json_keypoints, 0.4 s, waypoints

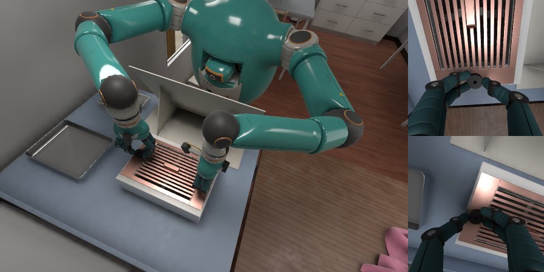R 565 -83 97, -2 -1 -100, -45 90 0, 22, tips 0 -22 146, 12 16 147, -12 19 146. L 550 143 94, 0 -1 -100, -100 5 0, 18, tips 0 18 145, 12 -17 147, -12 -17 147. Base. Camera 784 193 606, -58 -20 -79, -44 89 10
{"right": {"points": [567.7, -81.9, 217.2, 574.8, -101.8, 97.2, 556.1, -64.4, 97.2], "thumb": [0.0, -21.7, 145.8], "index": [11.5, 15.8, 147.0], "middle": [-11.5, 18.7, 146.2]}, "left": {"points": [549.2, 143.3, 214.2, 530.8, 143.4, 94.2, 568.7, 141.6, 94.3], "thumb": [0.0, 18.1, 145.3], "index": [11.5, -17.1, 146.8], "middle": [-11.5, -16.8, 146.6]}, "base": [0.0, 0.0, 0.000]}

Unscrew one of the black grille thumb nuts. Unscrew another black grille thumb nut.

{"right": {"points": [568.8, -81.4, 217.1, 578.6, -84.8, 96.9, 554.7, -79.3, 97.3], "thumb": [0.0, -8.7, 140.9], "index": [11.5, 6.8, 143.1], "middle": [-11.5, 10.9, 143.6]}, "left": {"points": [550.6, 142.1, 214.3, 543.1, 133.1, 94.3, 558.6, 150.2, 94.3], "thumb": [0.0, 6.9, 141.3], "index": [11.5, -7.7, 143.9], "middle": [-11.5, -9.7, 144.2]}}
